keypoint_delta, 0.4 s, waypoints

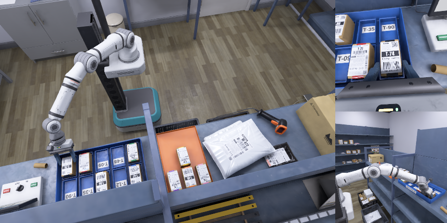R -558 1063 270, 13 79 -59, -98 0 -22, 65. Base. Camera 1112, -1 88 48, 100 1 0

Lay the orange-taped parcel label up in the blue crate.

R531450547499498496499498496 B500500500
